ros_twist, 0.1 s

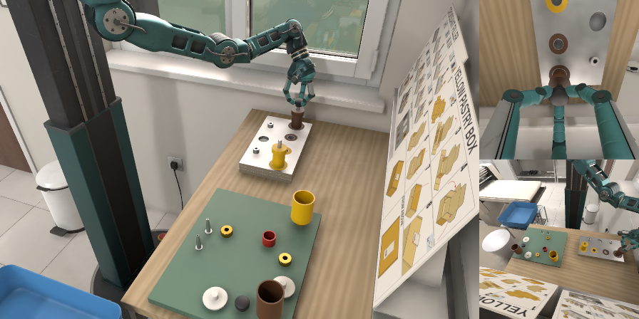R 459 444 152, 0 0 -100, -89 45 0, 25, tips 0 -21 151, 18 10 151, -18 11 151. Base. Camera 793 -720 810, -35 71 -61, 90 44 -1

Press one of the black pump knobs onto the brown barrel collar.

twist: {linear: {x: -0.003, y: -0.002, z: 0.006}, angular: {x: 0.00, y: 0.00, z: 0.00}}
gripper: {position: 0.028}
thumb: {thumb_x: 0.000, thumb_y: 0.000, thumb_z: 0.000}
index: {index_x: 0.000, index_y: 0.000, index_z: 0.000}
middle: {middle_x: 0.000, middle_y: 0.000, middle_z: 0.000}
cmd_vel: {linear: {x: 0.000, y: 0.000}, angular: {z: 0.00}}
